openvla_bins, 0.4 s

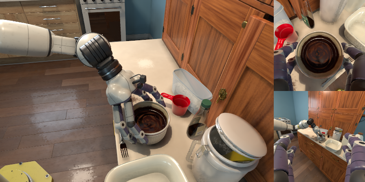R -390 217 191, 62 -43 65, 78 34 -52, 202, tips 29 -117 235, 29 116 235, -29 116 235, -29 -116 235. L 45 121 722, 55 77 34, -43 60 -67, 166, tips 29 97 235, 29 -95 235, -29 -95 235, -29 95 235. Camera 631, 1 -74 -67

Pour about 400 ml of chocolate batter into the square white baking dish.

128 128 128 128 128 128 255 128 128 128 128 128 128 128 128 128 128 128 128 128 128 128 128 128 128 177 128 118 128 128 141 129 128 142 128 128 114 128
